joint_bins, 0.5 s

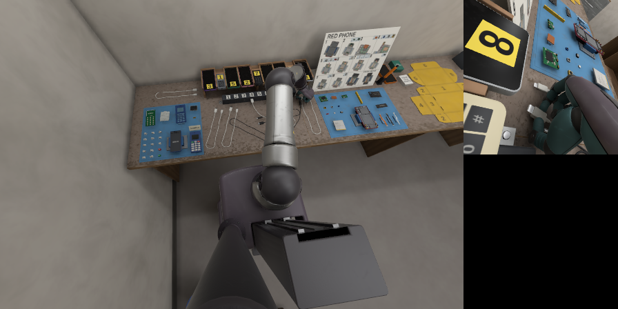R joints 13 85 -36 44 -2 53 92, 613 -387 -4, 0 -1 -100, -30 -96 0, 3, tips 19 33 106, 18 58 108, 6 44 66, -10 40 58, -21 40 53. Torso joints 734. Base. Camera -2 146 794, 36 -5 -93, -13 -99 0

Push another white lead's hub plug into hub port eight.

124 112 128 144 128 127 123 0 128 128 128 128 128 128 128 129 126 128 130 126 128 129 127 128 128 128 128
